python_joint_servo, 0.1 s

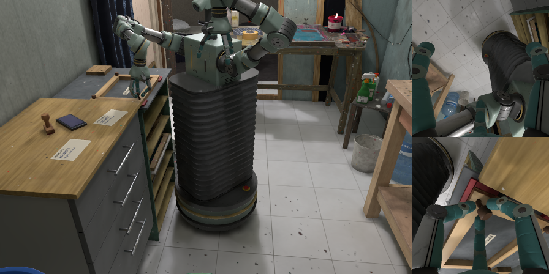R joints 115 13 -101 101 -106 105 -82, 456 -25 974, 10 -12 -99, 68 -71 16, 22, tips 0 -17 144, 18 9 146, -18 9 146. L joints 170 58 -122 104 -117 164 -75, 274 359 1210, 0 0 -100, 68 -74 0, 142, tips 0 82 147, 71 -41 147, -71 -41 147. Torso joints 265. Base. Camera 1113 1346 1599, -53 -68 -51, -78 62 -2
right.servo_j([2.016, 0.227, -1.764, 1.764, -1.857, 1.839, -1.439])
right.gripper.move(0.022)
right.move_thumb(0.000, -0.017, 0.144)
right.move_index(0.018, 0.009, 0.146)
right.move_middle(-0.018, 0.009, 0.146)
left.servo_j([2.962, 1.019, -2.122, 1.820, -2.046, 2.869, -1.316])
left.gripper.move(0.142)
left.move_thumb(0.000, 0.082, 0.147)
left.move_index(0.071, -0.041, 0.147)
left.move_middle(-0.071, -0.041, 0.147)
torso.move(0.265)
base.move(0.000, 0.000, 0.000)

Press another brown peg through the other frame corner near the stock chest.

right.servo_j([1.966, 0.293, -1.714, 1.719, -1.781, 1.813, -1.515])
right.gripper.move(0.006)
right.move_thumb(0.000, -0.016, 0.144)
right.move_index(0.011, 0.007, 0.143)
right.move_middle(-0.011, 0.006, 0.143)
left.servo_j([2.965, 1.020, -2.125, 1.820, -2.047, 2.870, -1.318])
